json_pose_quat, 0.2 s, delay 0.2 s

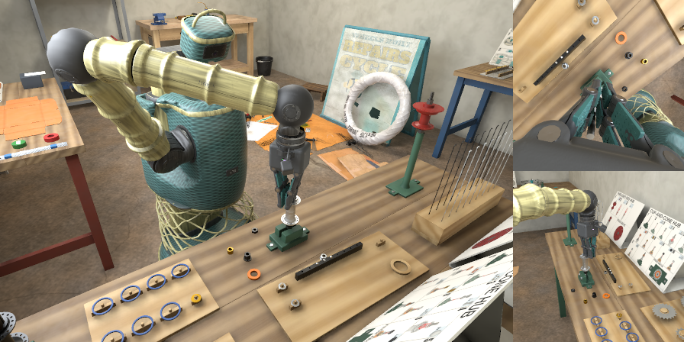R 667 -192 162, 1 0 -100, -93 -36 -1, 5. Base. Camera 1081 -671 622, -63 57 -52, 67 74 0
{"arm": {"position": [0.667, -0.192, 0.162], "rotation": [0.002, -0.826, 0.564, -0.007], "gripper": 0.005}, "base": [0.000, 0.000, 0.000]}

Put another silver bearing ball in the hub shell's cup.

{"arm": {"position": [0.668, -0.192, 0.163], "gripper": 0.020}}
